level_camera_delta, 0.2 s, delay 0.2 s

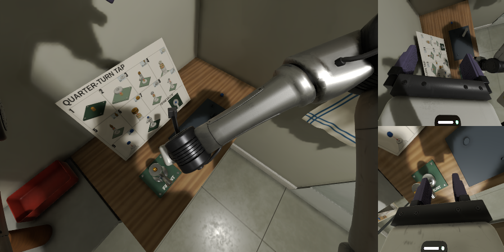R -49 431 147, -27 91 31, 88 11 45, 46. L -132 56 296, 50 69 52, 49 27 -83, 94. Base. Head -4 62. Camera 574, 0 88 48, 100 0 0

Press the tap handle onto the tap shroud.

R578511563484565508497 L500500500 B500500500 E501500
